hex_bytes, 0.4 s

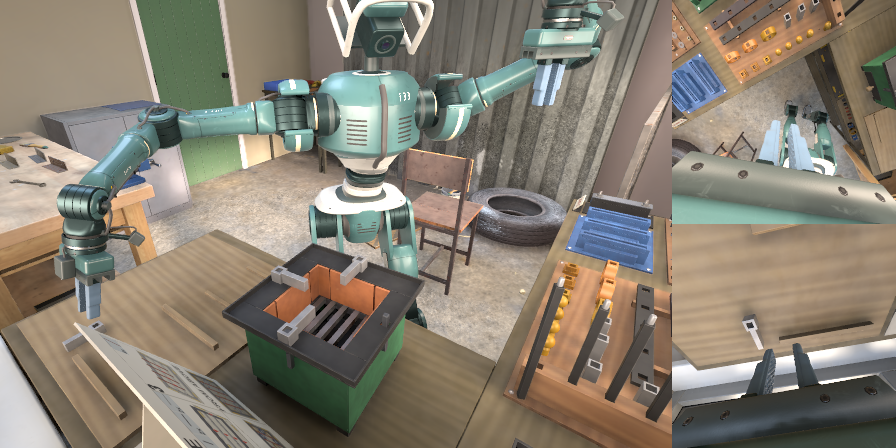R -482 459 526, -15 96 -23, 82 0 -57, 25. L 405 124 733, 1 100 1, -98 1 -19, 13. Base. Camera 574, -1 48 88, 100 2 0

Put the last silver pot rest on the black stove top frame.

7BB5D29E780A7A5801C53800800800800800800E25800800800
